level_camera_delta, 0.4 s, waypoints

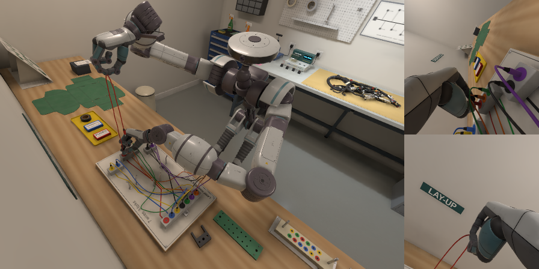R -304 306 608, -29 91 -30, -62 -42 -66, 0, tips 24 51 134, 28 65 136, 9 56 78. L -307 700 609, -56 77 -30, 70 25 -67, 0, tips 19 -50 152, 25 -71 155, 9 -55 79. Base. Camera 777, 7 67 74, 99 -11 0

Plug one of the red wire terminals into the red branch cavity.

R502501498t504522485i505479485m500500501 L503487503500500500513t503515501i498490500m500500512 B500500500
